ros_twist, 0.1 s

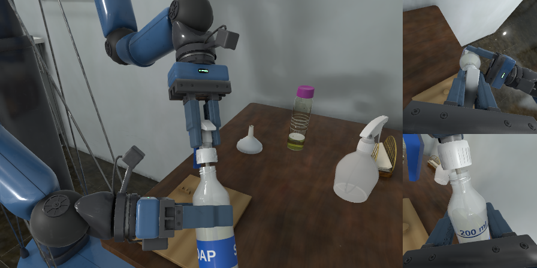R 595 -88 142, 77 63 -13, 55 -55 62, 56. L 542 -37 235, 39 -48 -79, -64 -76 14, 21. Base. Camera 721 -364 444, -44 77 -47, 87 49 0

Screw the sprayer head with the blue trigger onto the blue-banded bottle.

right_twist: {linear: {x: 0.000, y: 0.000, z: 0.000}, angular: {x: 0.00, y: 0.00, z: 0.00}}
right_gripper: {position: 0.048}
left_twist: {linear: {x: 0.026, y: -0.023, z: -0.044}, angular: {x: 0.00, y: 0.00, z: 0.00}}
left_gripper: {position: 0.000}
cmd_vel: {linear: {x: 0.000, y: 0.000}, angular: {z: 0.00}}
